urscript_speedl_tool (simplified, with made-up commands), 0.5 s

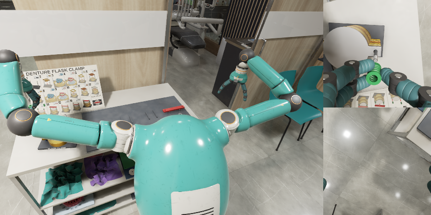R 456 548 875, 0 100 0, -87 0 49, 126, tips 0 -75 146, 12 74 147, -12 74 147. L -581 557 669, 0 100 0, -99 0 -15, 7, tips 0 11 145, 12 -11 146, -12 -14 146. Base. Camera 810, 5 61 79, 100 -8 0

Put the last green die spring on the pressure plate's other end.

right: speedl(in_tool([0.000, 0.000, 0.000, 0.00, 0.00, 0.00]), a=5)
right: rq_move(0)
right: set_thumb([0.000, 0.000, 0.000])
right: set_index([0.000, 0.000, 0.000])
right: set_middle([0.000, 0.000, 0.000])
left: speedl(in_tool([-0.003, 0.000, 0.065, 0.00, -0.01, 0.00]), a=5)
left: rq_move(255)
left: set_thumb([0.000, 0.000, 0.000])
left: set_index([0.000, 0.000, 0.000])
left: set_middle([0.000, 0.000, 0.000])
set_base([0.000, 0.000, 0.000])
